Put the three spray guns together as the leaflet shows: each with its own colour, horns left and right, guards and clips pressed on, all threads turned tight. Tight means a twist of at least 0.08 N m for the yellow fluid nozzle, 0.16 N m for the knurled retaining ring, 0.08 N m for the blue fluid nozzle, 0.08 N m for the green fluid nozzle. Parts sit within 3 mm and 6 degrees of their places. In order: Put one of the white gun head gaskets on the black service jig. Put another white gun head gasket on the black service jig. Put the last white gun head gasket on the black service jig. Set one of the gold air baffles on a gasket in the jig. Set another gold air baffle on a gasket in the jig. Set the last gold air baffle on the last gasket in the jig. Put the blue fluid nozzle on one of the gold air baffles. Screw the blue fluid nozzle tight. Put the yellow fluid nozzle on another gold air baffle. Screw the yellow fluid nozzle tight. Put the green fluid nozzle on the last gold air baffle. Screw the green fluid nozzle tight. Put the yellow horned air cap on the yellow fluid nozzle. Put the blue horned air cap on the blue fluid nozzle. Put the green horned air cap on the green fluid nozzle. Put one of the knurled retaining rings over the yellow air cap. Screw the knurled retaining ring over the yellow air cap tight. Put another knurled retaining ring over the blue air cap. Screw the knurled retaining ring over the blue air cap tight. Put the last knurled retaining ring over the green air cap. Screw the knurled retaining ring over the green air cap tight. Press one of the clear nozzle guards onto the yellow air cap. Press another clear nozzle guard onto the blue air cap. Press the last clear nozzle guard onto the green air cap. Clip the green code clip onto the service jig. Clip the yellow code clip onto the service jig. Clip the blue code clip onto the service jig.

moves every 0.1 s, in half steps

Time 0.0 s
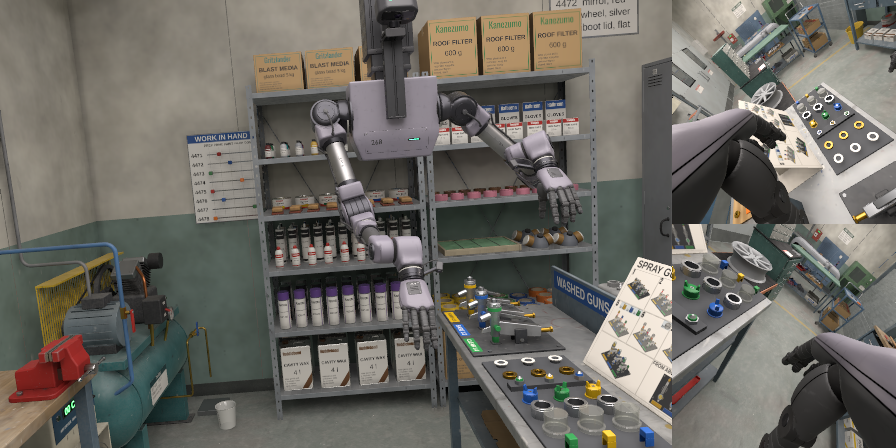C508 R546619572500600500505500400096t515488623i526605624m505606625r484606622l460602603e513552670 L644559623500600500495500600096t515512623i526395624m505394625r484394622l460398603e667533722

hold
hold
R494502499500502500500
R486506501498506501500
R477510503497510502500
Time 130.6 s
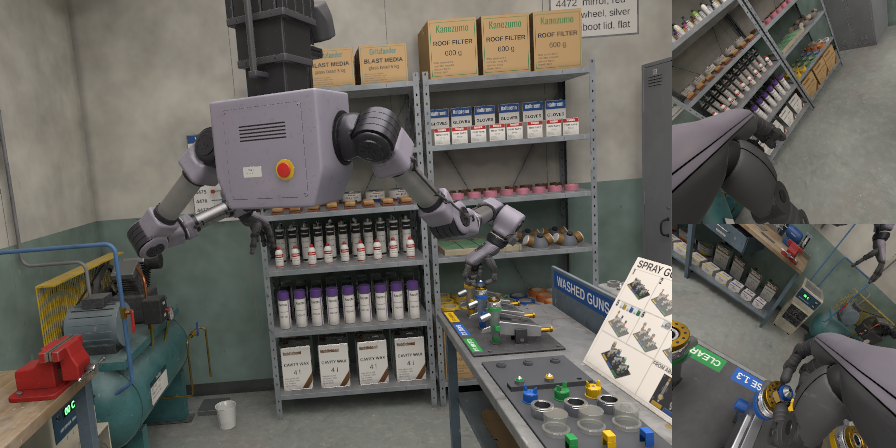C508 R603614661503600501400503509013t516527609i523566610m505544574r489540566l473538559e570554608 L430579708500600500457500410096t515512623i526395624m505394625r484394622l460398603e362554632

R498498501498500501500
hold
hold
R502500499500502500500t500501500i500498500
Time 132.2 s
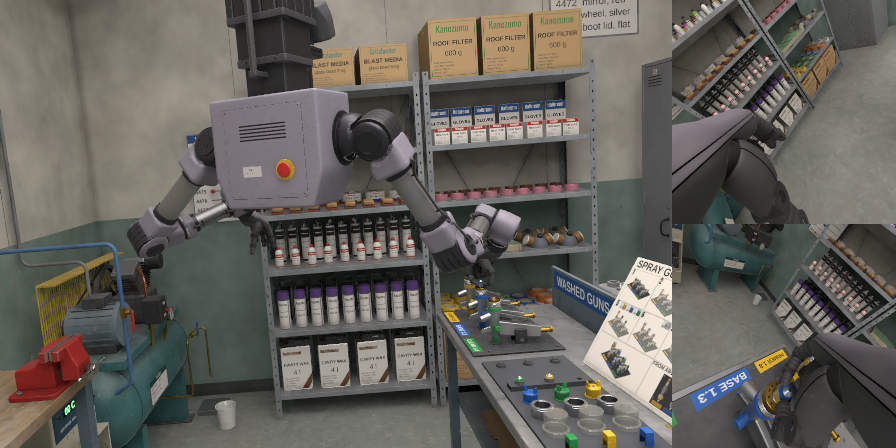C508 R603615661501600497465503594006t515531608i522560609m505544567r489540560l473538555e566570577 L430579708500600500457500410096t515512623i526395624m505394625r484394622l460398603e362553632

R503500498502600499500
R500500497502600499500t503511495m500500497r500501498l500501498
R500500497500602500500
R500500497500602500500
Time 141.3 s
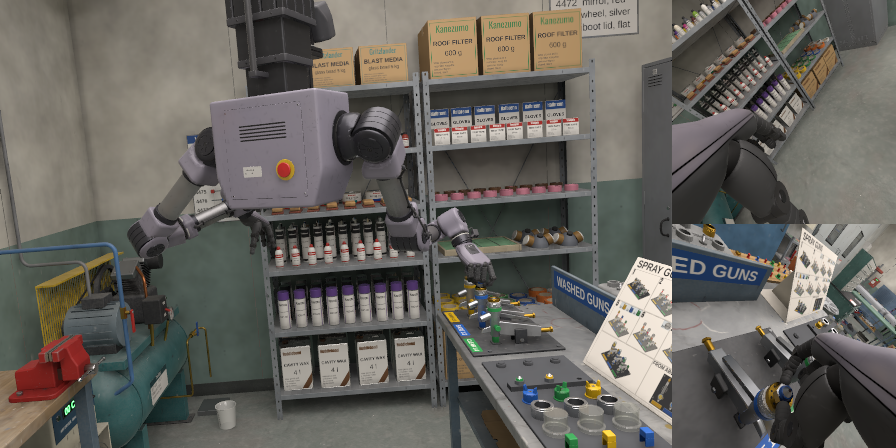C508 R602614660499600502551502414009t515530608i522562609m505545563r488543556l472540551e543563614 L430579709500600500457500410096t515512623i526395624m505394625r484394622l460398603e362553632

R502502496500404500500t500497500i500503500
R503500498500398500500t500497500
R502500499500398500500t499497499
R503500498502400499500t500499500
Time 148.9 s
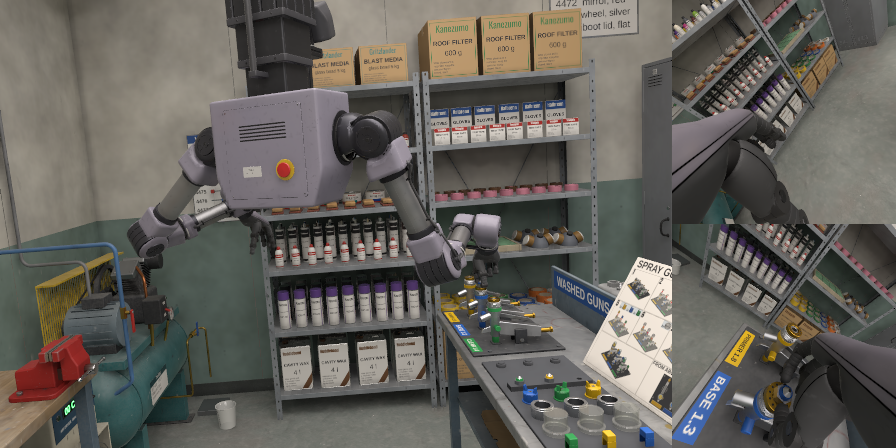C508 R604615661502600497504503600013t515527608i523566609m505543574r489540566l473538559e556575573 L430579708500600500457500410096t515512623i526395624m505394625r484394622l460398603e362553632

R500498503501398504500
R498498504501396504500
R500498503500396503500
R497498502500398503500
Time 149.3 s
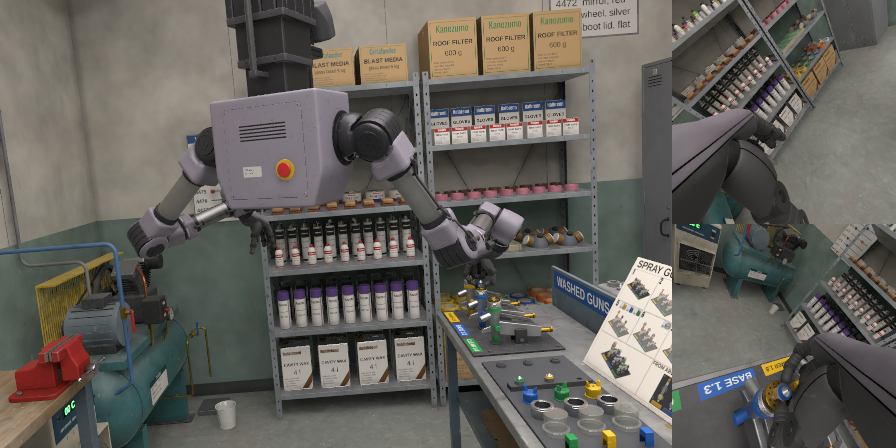C508 R603615661503600498433503574013t515527608i523566609m505543574r489540566l473538559e568567583 L430579708500600500457500410096t515512623i526395624m505394625r484394622l460398603e362554632

R496498501500398503500
R496498501498396501500
R496498501498402501500
R496496501497438502500
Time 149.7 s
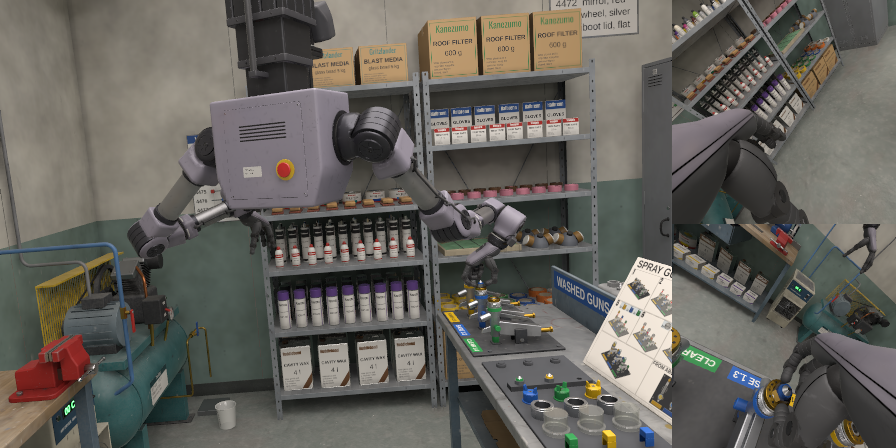C508 R603615662503600501401503512013t515527608i523566609m505543574r489540566l473538559e571555605 L430579709500600500457500410096t515512623i526395624m505394625r484394622l460398603e362554632

R497496500497480502500
hold
hold
R498500501t501501500i500499500
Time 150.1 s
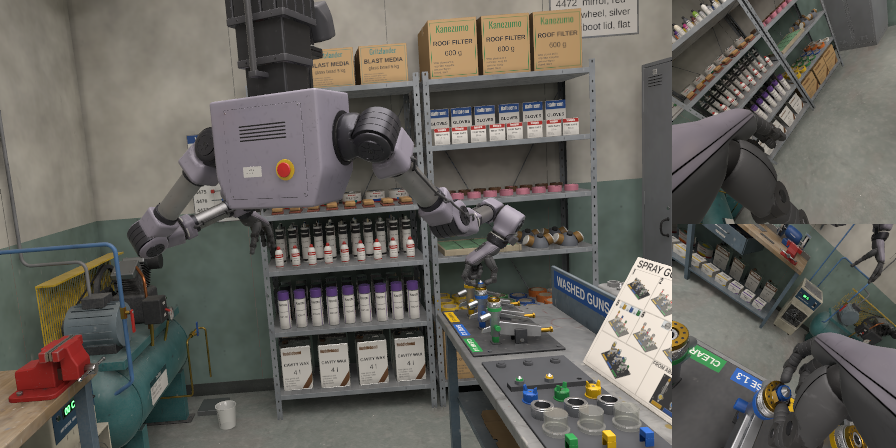C508 R603614662502600500400502509013t515527608i523566609m505543574r489540566l473538559e571553608 L430579708500600500457500410096t515512623i526395624m505394625r484394622l460398603e362554632

R499502498500502500500t501504500i500496500
R499502498500504500500t500504500
R502500499500504500500t500504500i500496500
R500500500500504500500t500498500i500496500
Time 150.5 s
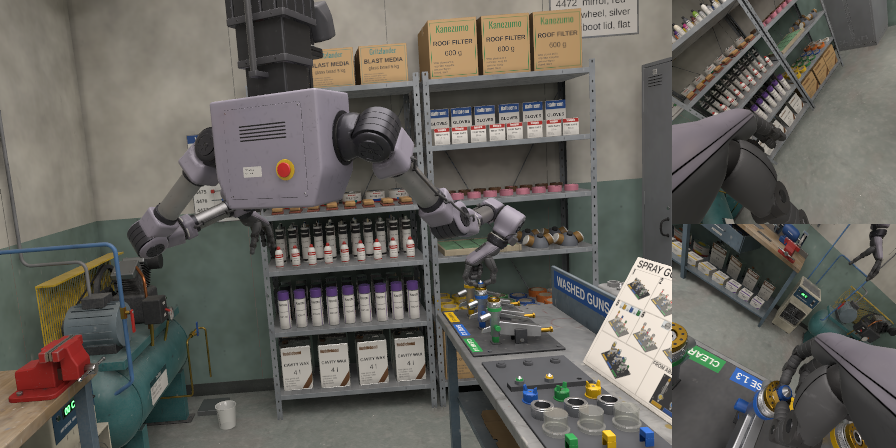C508 R603615662502600500401502511008t515530609i522562609m505543574r489540566l473538559e571554607 L430579708500600500457500410096t515512623i526395624m505394625r484394622l460398603e362553632

R500500500500510500500i500498500
R503502500500546500500t501502498i500497498
R504502499499582498500t501508497i500494496m500500497r500500497l500500498
R505500496500598500500t501510496i499491495
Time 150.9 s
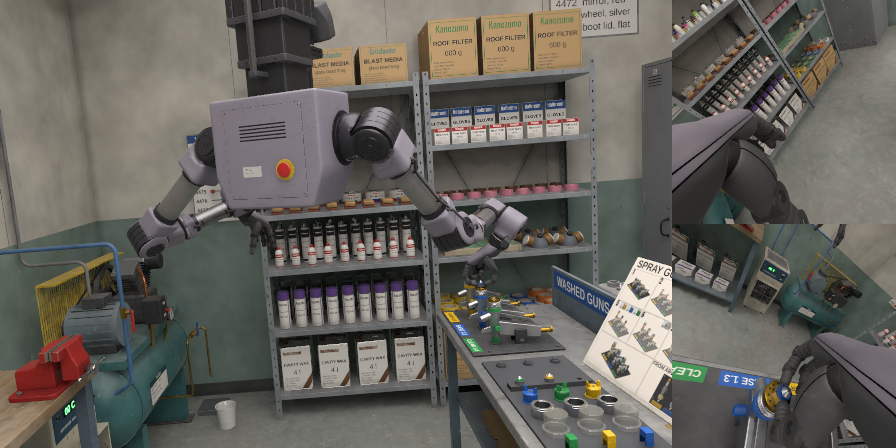C508 R603615662503600498414503550008t515530607i522561609m505543572r489540564l473538558e571560598 L430579708500600500457500410096t515512623i526395624m505394625r484394622l460398603e362553632

R505500496501604502500t501510496i499490495m500500497r500500497l500500497
R503500498501602502500m500500497r500500497
R502500496500604500500t502509497m500500497l500500498
R502500496502602499500m500500497r500500497l500500498
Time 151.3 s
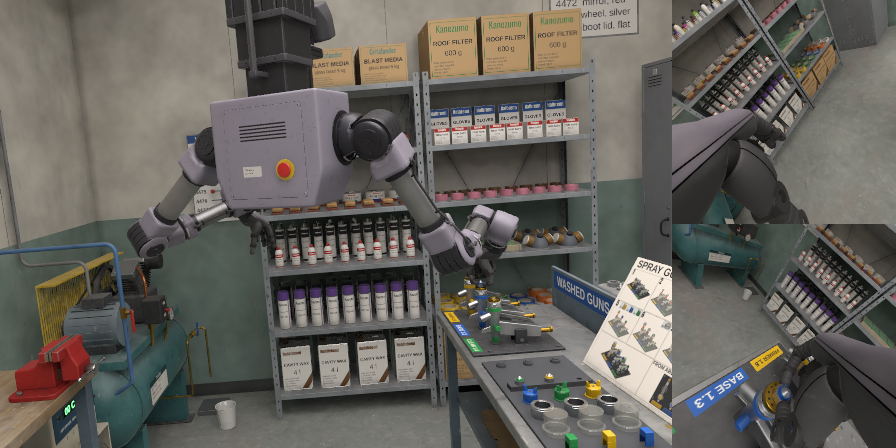C508 R604615661500600497473503596007t515530608i522561609m505543569r489540561l473538556e566570577 L430579708500600500457500410096t515512623i526395624m505394625r484394622l460398603e362553632

R502500496502600499500m500500497r500501497l500500498
R499500496502602499500
R499500496500604500500t502509496m500500497r500501498l500501498
R499500496499602498500t502511496i499488494m500500497r500501498l500501498
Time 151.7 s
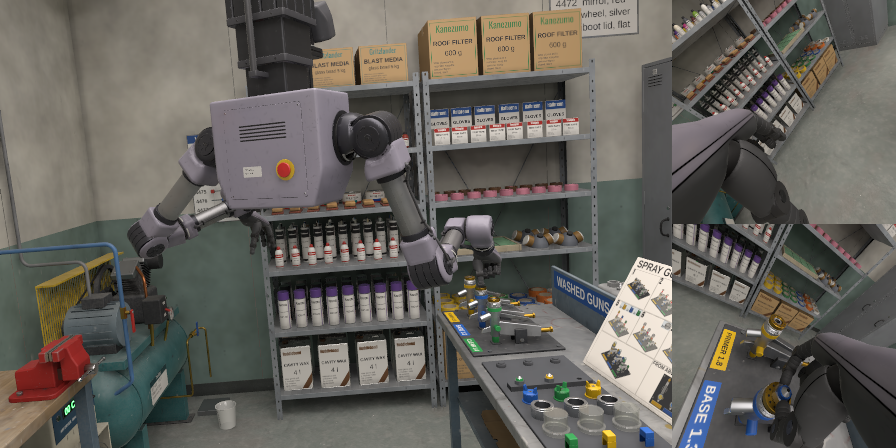C508 R604615660498600498548503588007t515531608i522562609m505543565r488541558l473538553e551577573 L430579708500600500457500410096t515512623i526395624m505394625r484394622l460398603e362554632

R498500497499602498500
R498500497499602498500
R498500497499600498500m500501499r500501499l500501499
R496500498499604498500
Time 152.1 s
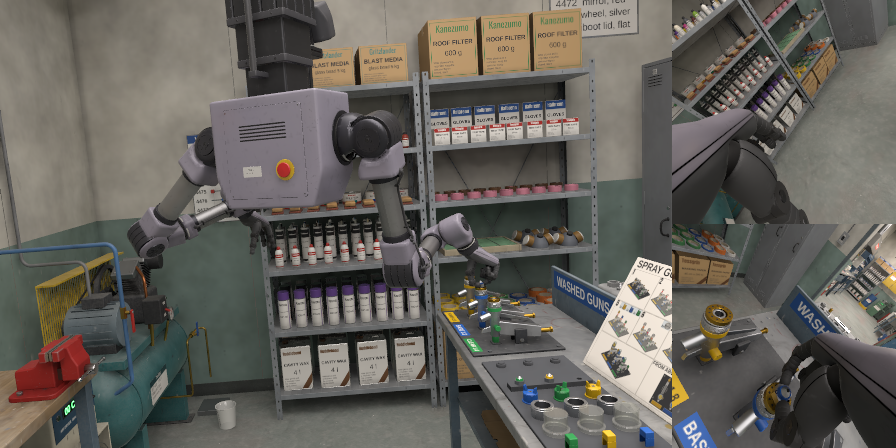C508 R603615660497600500595503531007t515531608i522561610m505544563r488542556l473539552e536579584 L430579708500600500457500410096t515512623i526395624m505394625r484394622l460398603e362554632

R496500501499602498500
R496500501497602500500
R496500501497600500500
R497500502500602500500
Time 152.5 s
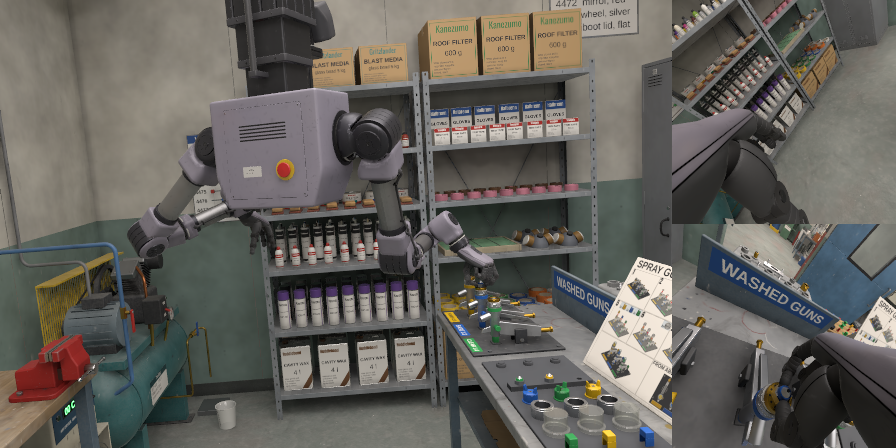C508 R602615659498600501590503456007t515531608i522561610m505544563r488543556l472539552e535573600 L430579708500600500457500410096t515512623i526395624m505394625r484394622l460398603e362554632

R495500504500604500500
R497500505498602501500
R498500504498594501500
R498500504497558500500
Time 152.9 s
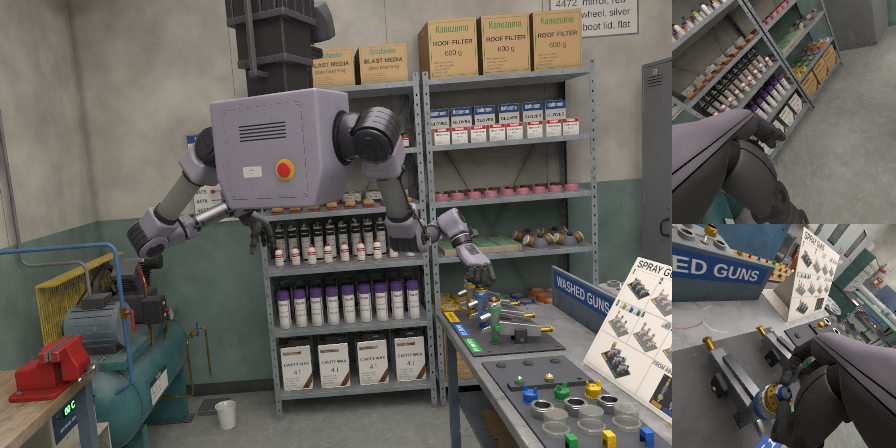C508 R602615660499600503540503408007t514531608i522561610m505544563r488543556l472539552e544562615 L430579708500600500457500410096t515512623i526395624m505394625r484394622l460398603e362554632

R500498503498524501500
hold
hold
R500500503500498500500t502507497i499492496l500501499
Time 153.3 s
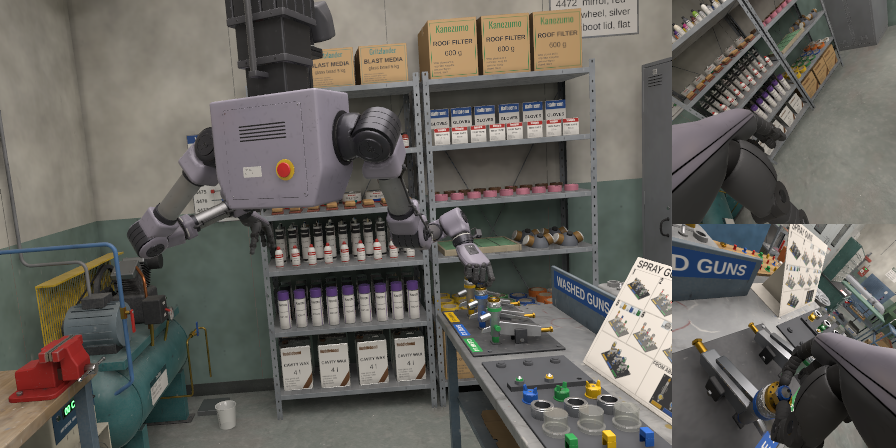C508 R602615660499600502536503407007t514531608i522561610m505544563r488543556l472539551e545560617 L430579708500600500457500410096t515512623i526395624m505394625r484394622l460398603e362554632

R500500503500496500500t501502499i500497499l500501500
R500500503500496500500t500499500i500501500l500499500
R501500502500488500500l500499501
R503500500500452500500t500499500i500501500
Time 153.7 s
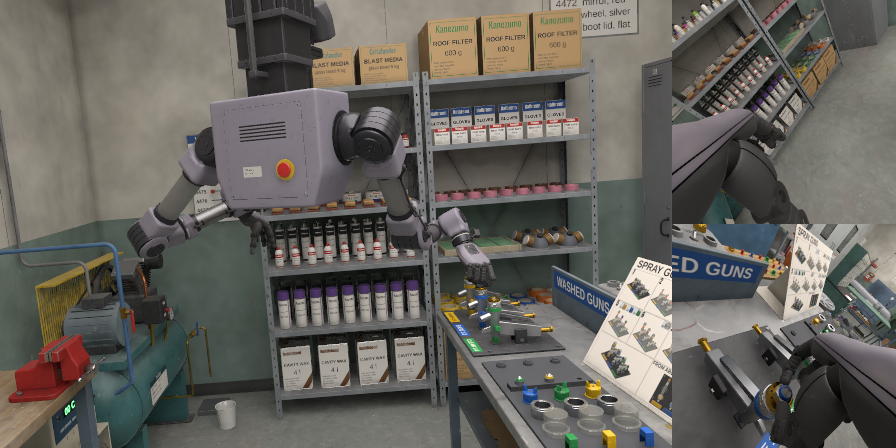C508 R602614660499600502545503411009t514530608i522563610m505544563r488543556l472539552e545561617 L430579709500600500457500410096t515512623i526395624m505394625r484394622l460398603e362553632

R502500499500414500500t500498500i500501500
R502500496500398500500t500497500i500503500
R503500498500394500500
R504500499502392499500i500502500m500500501
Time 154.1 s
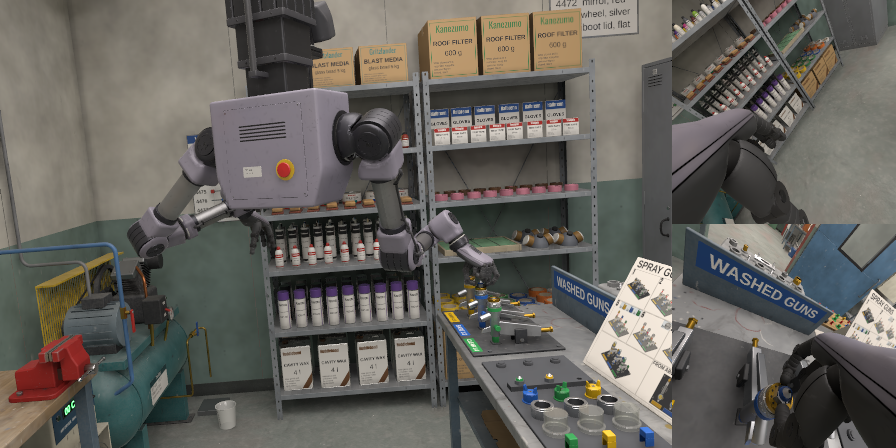C508 R603614660497600500594503467013t514527608i523565610m505544563r488543556l472539552e536572602 L430579708500600500457500410096t515512623i526395624m505394625r484394622l460398603e362553632

R503500498502394499500m500499504r500499503l500499502
R503500498502394499500t501500500m500499507r500499505l500499504
R506500501502392499500m500499507r500499505l500499505
R504500502500390500500m500500506r500499506l500499505
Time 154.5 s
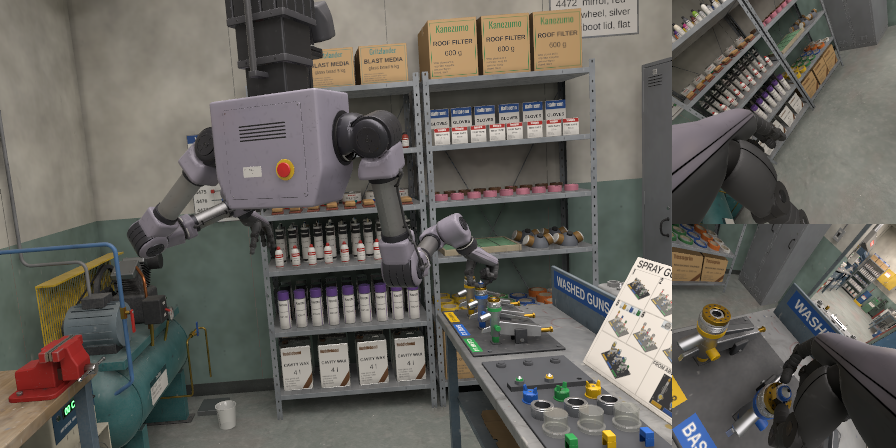C508 R603615660498600498589503545013t515527608i523566610m505543570r488541561l473538556e536578585 L430579708500600500457500410096t515512623i526395624m505394625r484394622l460398603e362553632

R502500503501392502500m500500504r500499505
R501500504501392502500m500500503r500499504l500500502
R502498503501394502500
R501498504502392503500
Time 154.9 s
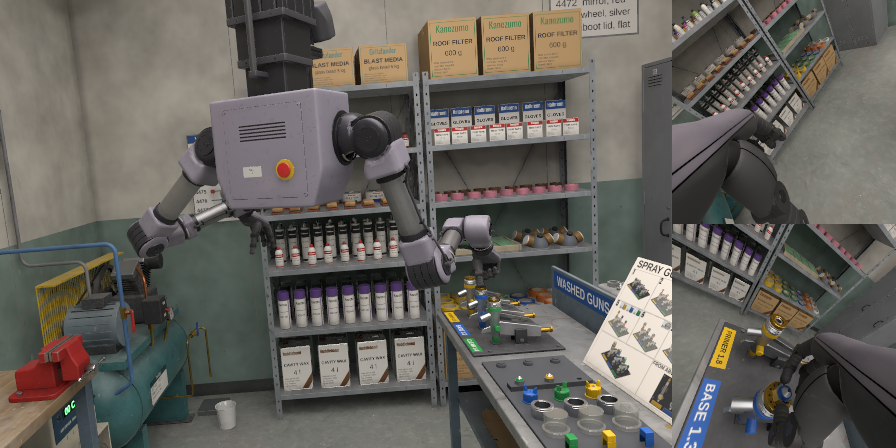C508 R604615660500600496529503596013t515527608i523566610m505543574r489540565l473538559e550577574 L430579708500600500457500410096t515512623i526395624m505394625r484394622l460398603e362553632

R501498504502392503500
R500500503501394502500
R498498504500402503500
R498498501501438504500
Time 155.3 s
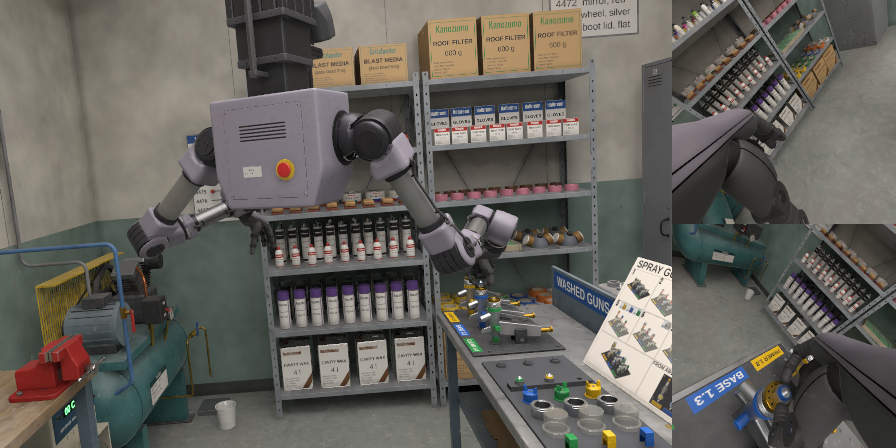C508 R603614662502600498457503590013t515527608i523566610m505543574r489540566l473538559e565570577 L430579708500600500457500410096t515512623i526395624m505394625r484394622l460398603e362553632

R500498500501476504500
hold
R500500500
R500500500500502500500t500502500i500498499
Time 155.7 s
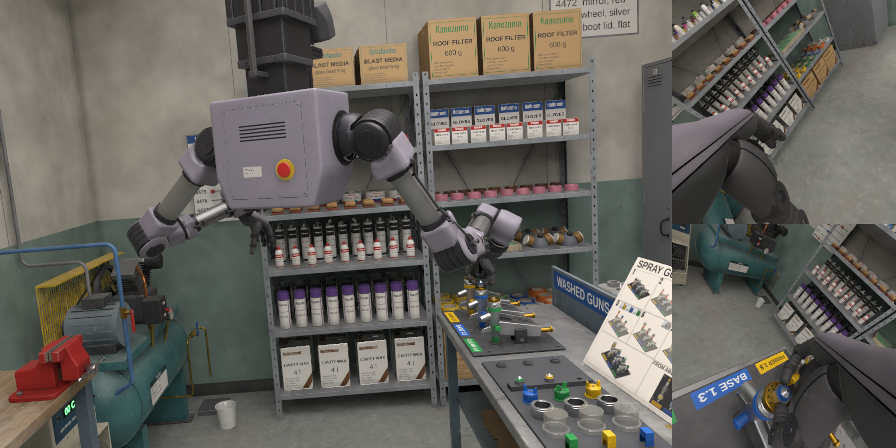C508 R603614661501600498452502588013t515527608i523566610m505543574r489540566l473538559e567568579 L430579708500600500457500410096t515512623i526395624m505394625r484394622l460398603e362554632

Rt500505500i499494499
R500502500500504500500
Ri499495500
R500502500500504500500t501500499i500498499
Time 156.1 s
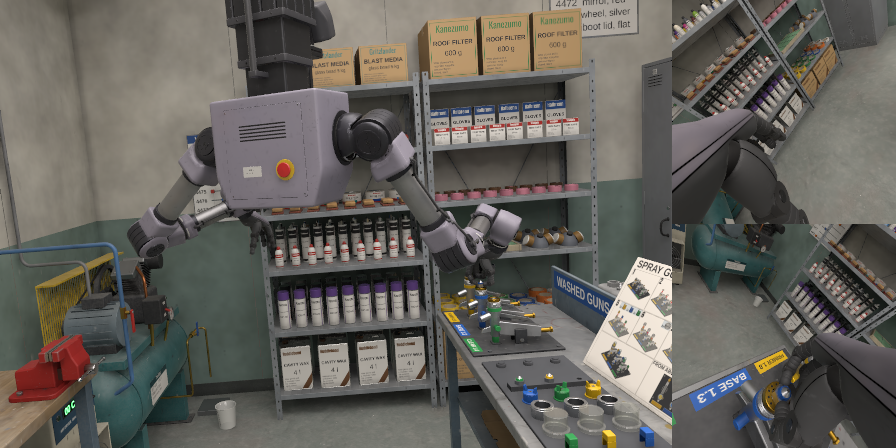C508 R603614661501600498454502589007t515530609i522561610m505543574r489540566l473538559e567569579 L430579708500600500457500410096t515512623i526395624m505394625r484394622l460398603e362553632

R500502500500504500500t501506497i499494496m500500498r500500498l500500498
R500502500500508500500t502512494i499489493m500500497r500500497
R502500499500530500500t502513494i499488493m500500497l500500497
R500500497500552500500t502514494i499486493m500500497r500500497
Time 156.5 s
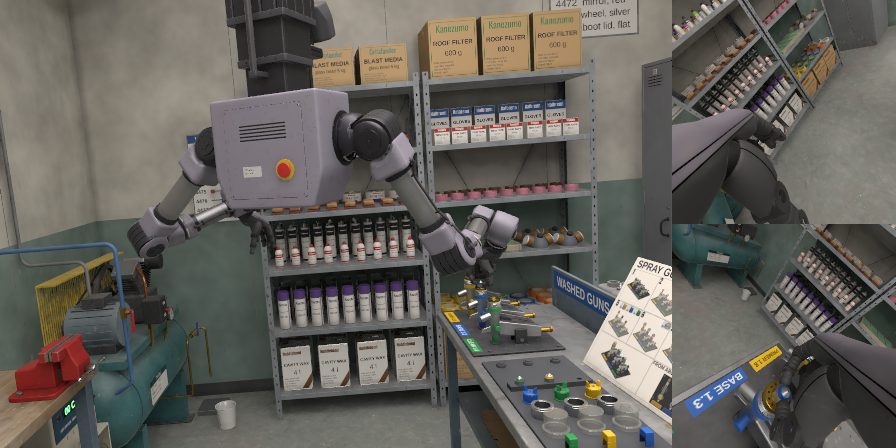C508 R603615661501600498470502595007t515531607i522561609m505543571r489540563l473538556e566570577 L430579708500600500457500410096t515512623i526395624m505394625r484394622l460398603e362554632

R500500497500558500500m500500497r500500497l500500498
R500500497500554500500m500500497l500500498
R500500497500550500500t502514494m500500497r500501497l500500498
R500500497500548500500
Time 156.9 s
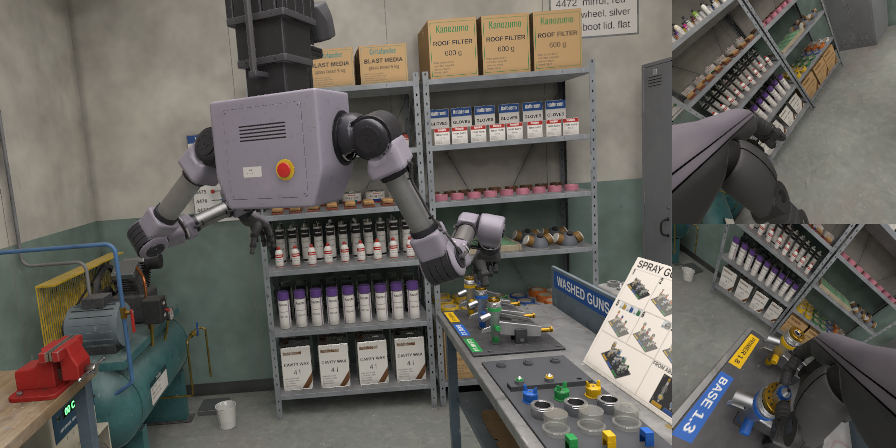C508 R604615661500600498509502600006t515531608i522561610m505543567r488541559l473538554e558574572 L430579709500600500457500410096t515512623i526395624m505394625r484394622l460398603e362553632

R500500497500548500500i499486492m500500497r500501497l500501498
R500500497499548498500
R500500497497548500500
R500500497498548501500m500501498r500501499l500501498
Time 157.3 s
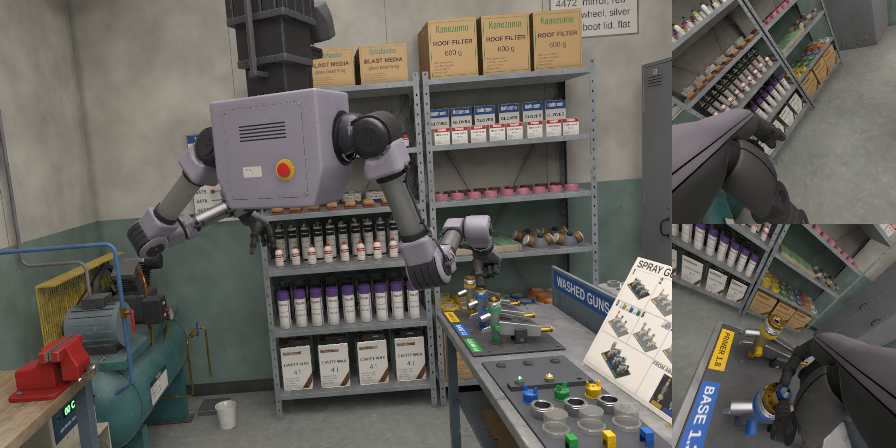C508 R604615660499600498545502589006t515531608i522561610m505543565r488541557l473539552e550577573 L430579709500600500457500410096t515512623i526395624m505394625r484394622l460398603e362554632

R500502497500550500500
R499502498500550500500
R499500498500548500500
R499500498499548498500
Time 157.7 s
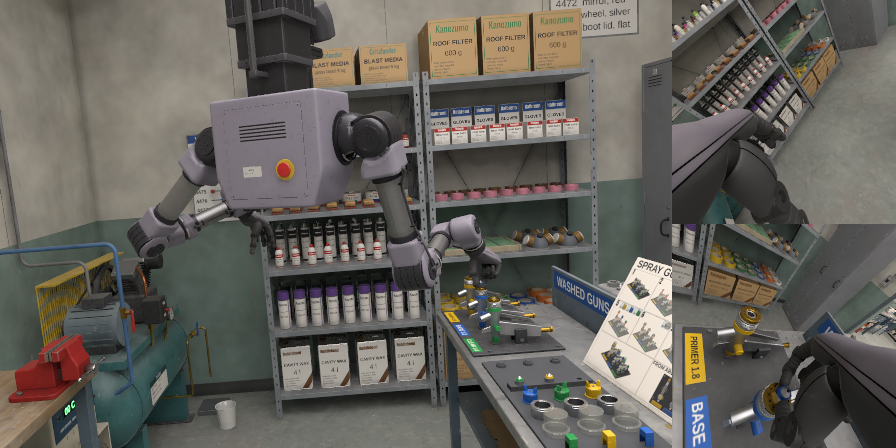C508 R604615660498600499575502567007t515531608i522561610m505544563r488542556l472540551e542579577 L430579708500600500457500410096t515512623i526395624m505394625r484394622l460398603e362554632

R499500498497548500500
R499500498498548501500
R499500498500548500500
R499500498500548500500
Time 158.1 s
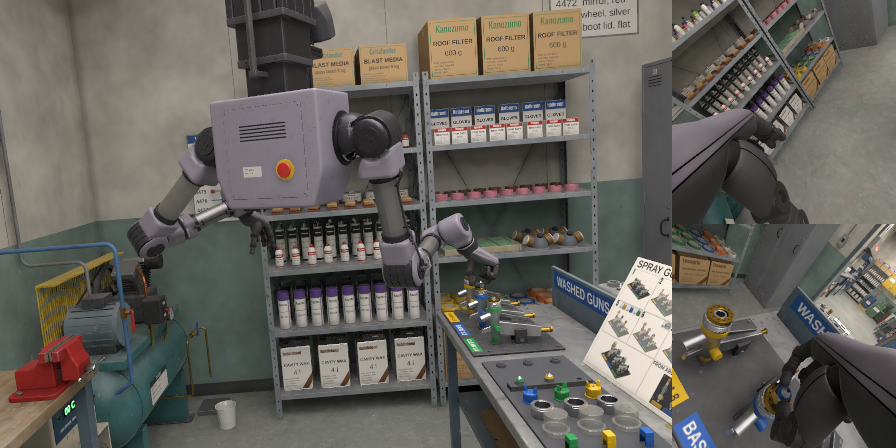C508 R603615660498600499594502535007t515531608i522561610m505544563r488542556l472540551e536579584 L430579708500600500457500410096t515512623i526395624m505394625r484394622l460398603e362554632

R499500498500548500500
R499500498500548500500
R498500501500550500500
R498500501498548501500
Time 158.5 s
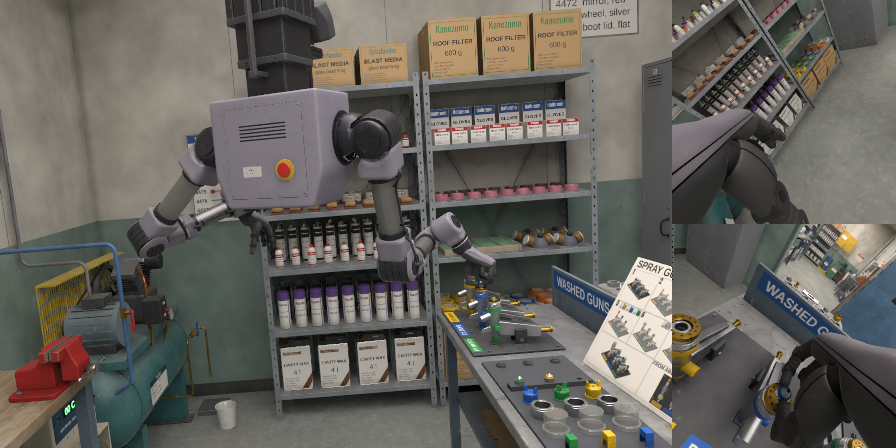C508 R603615660498600500600502499007t515531608i522561610m505544563r488542556l472540551e534577592 L430579708500600500457500410096t515512623i526395624m505394625r484394622l460398603e362554632

R498500501500548500500
R498500501500548500500
R498500501500548500500
R498500501500548500500
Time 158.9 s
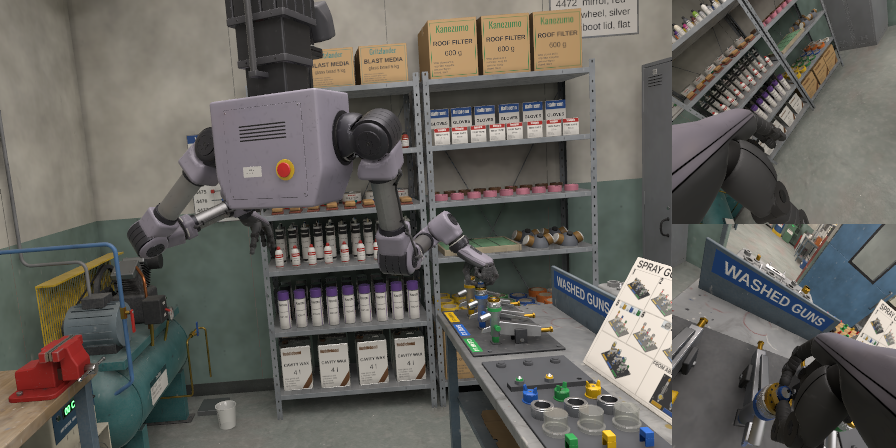C508 R603615660498600501593502463007t514531608i522561610m505544563r488542556l472540551e535574600 L430579708500600500457500410096t515512623i526395624m505394625r484394622l460398603e362554632

R498500501500550500500
R498500501501548502500
R498500501501548502500
R498500501498548501500
